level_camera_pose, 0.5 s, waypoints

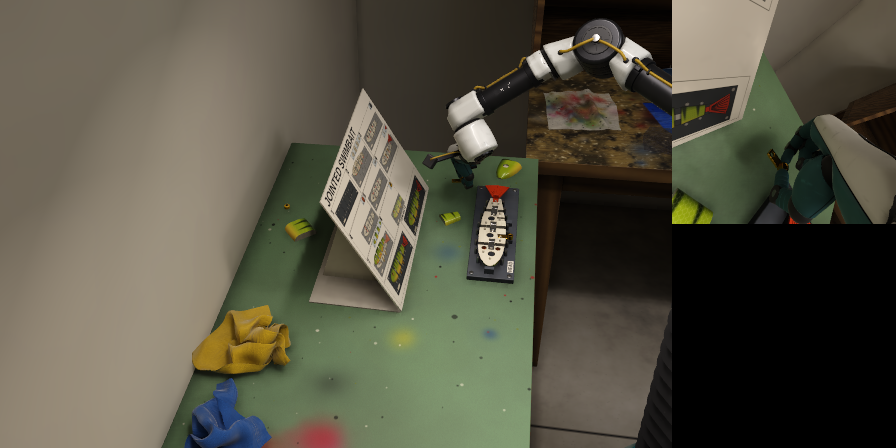R 235 1187 1613, 18 98 11, -23 -6 97, 2, tips 18 33 106, 19 55 108, 6 44 68, -10 41 60, -21 40 54. Base. Camera 1226, -3 63 78, 100 5 0
R559797653518598511477494597002t500500500i500500500m500500500r500500500l500500500 B500500500

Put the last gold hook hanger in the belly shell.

R564789645520597510481494598000t499500500i501497498l501500500
